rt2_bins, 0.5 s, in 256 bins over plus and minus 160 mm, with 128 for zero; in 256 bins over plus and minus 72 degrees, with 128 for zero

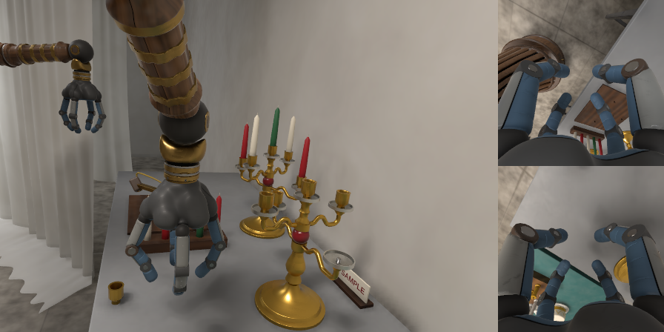R 375 -504 130, 1 0 -100, 89 -46 1, 68, tips 0 -44 179, 43 0 179, 0 44 179, -43 0 179. L 471 359 259, 0 0 -100, 66 75 0, 59, tips 0 40 179, 39 0 179, 0 -39 179, -39 0 179. Camera 93 -936 468, 69 68 -24, 71 -69 11

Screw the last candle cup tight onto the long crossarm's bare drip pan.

0 96 206 107 128 128 164 166 128 128 128 128 128 128 128 128 128 128 128 128 128 128 128 128 128 128 178 128 128 128 128 128 128 128 128 128 128 128 128
